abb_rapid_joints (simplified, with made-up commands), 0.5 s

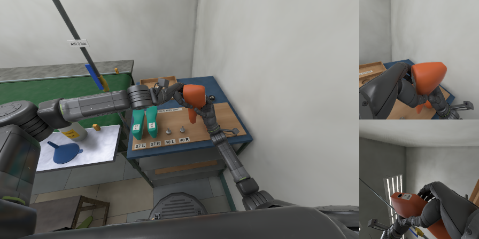R joints 8 13 -14 88 -8 48 137, 463 -122 1099, 1 75 66, 91 -28 30, 57, tips 15 9 124, 20 81 125, 3 83 125, -12 82 122, -28 82 109. L joints 83 33 -90 109 43 -27 98, 466 -91 1111, -8 -78 -62, -94 27 -21, 48, tips 15 -15 124, 20 -78 126, 4 -79 126, -13 -74 121, -28 -74 110. Torso joints 368. Base. Head -5 50. Camera 71 -7 1456, 64 -5 -77, -8 -100 0
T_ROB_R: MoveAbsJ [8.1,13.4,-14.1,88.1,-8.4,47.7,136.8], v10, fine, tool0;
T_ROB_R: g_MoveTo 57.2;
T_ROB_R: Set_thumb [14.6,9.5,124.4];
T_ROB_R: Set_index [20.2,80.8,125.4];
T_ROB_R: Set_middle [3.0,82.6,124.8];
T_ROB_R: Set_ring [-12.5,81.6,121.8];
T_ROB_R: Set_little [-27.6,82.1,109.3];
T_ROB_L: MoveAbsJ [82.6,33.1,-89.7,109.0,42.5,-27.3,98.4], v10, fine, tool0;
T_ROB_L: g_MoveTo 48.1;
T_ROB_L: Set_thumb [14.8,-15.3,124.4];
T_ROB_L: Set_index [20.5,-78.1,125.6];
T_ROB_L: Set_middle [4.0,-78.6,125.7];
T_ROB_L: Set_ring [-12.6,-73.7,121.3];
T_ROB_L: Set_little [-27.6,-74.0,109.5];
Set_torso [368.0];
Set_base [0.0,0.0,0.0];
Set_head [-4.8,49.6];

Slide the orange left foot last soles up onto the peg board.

T_ROB_R: MoveAbsJ [5.9,18.5,-11.5,90.1,-5.9,48.3,139.2], v100, fine, tool0;
T_ROB_R: g_MoveTo 69.9;
T_ROB_R: Set_thumb [14.5,4.6,124.4];
T_ROB_R: Set_index [21.2,88.8,125.4];
T_ROB_R: Set_middle [4.0,89.6,124.8];
T_ROB_R: Set_ring [-12.5,90.3,121.5];
T_ROB_R: Set_little [-27.9,91.6,108.0];
T_ROB_L: MoveAbsJ [84.6,34.8,-92.6,109.1,43.0,-25.4,93.5], v40, fine, tool0;
T_ROB_L: g_MoveTo 33.6;
T_ROB_L: Set_thumb [17.4,-48.3,115.4];
T_ROB_L: Set_index [20.1,-58.5,121.6];
T_ROB_L: Set_middle [4.3,-67.2,123.2];
T_ROB_L: Set_ring [-12.7,-70.1,120.6];
T_ROB_L: Set_little [-27.6,-73.8,109.5];
Set_base [0.0,-0.1,0.0];
